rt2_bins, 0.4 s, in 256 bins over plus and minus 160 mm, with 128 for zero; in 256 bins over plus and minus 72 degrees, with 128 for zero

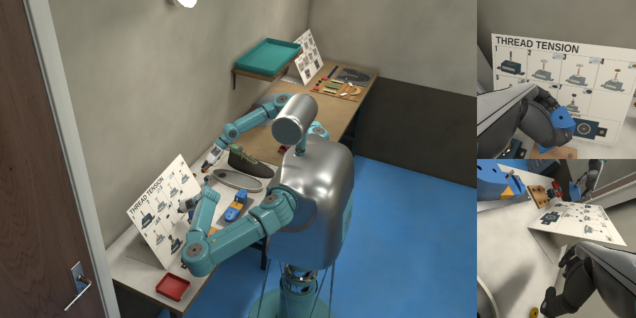R 568 -195 111, 42 -6 -91, 13 99 0, 29, tips 16 17 107, 16 77 107, 6 44 74. L 464 129 169, 14 -64 -75, -84 -47 25, 43, tips 15 -18 124, 21 -74 125, 4 -77 126. Base. Camera -251 1302 1405, 32 -74 -59, -91 -41 2

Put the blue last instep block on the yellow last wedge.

0 150 124 121 129 129 101 176 128 128 128 128 128 128 128 128 128 105 58 121 124 124 103 181 128 128 128 128 128 128 128 128 128 128 128 128
